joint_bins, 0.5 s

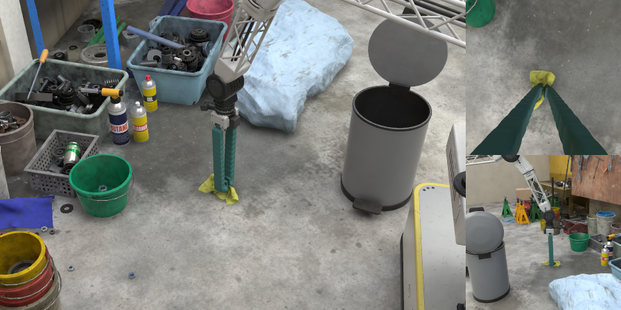R joints -63 80 77 2 22 -4, 484 851 27, -1 1 -100, 91 -41 -1, 4. Torso joints 201. Camera -1102 507 1460, 76 15 -63, 20 -98 0

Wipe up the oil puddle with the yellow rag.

115 125 139 128 120 141 8 128
